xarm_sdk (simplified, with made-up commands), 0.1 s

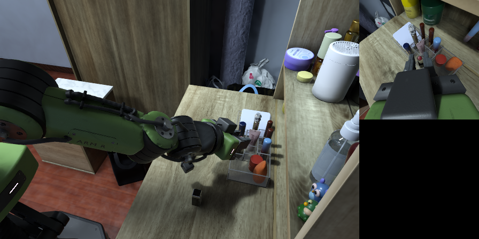R 610 350 66, 48 67 -57, 81 -58 0, 24. Camera 602 -91 516, -24 70 -67, 96 29 -3
arm.set_servo_cartesian([610.3, 350.2, 65.9, 179.9, -55.1, 54.6])
arm.set_gripper_position(219)

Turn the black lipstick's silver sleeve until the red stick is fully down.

arm.set_servo_cartesian([612.3, 349.9, 65.4, 179.9, -55.3, 54.6])
arm.set_gripper_position(192)
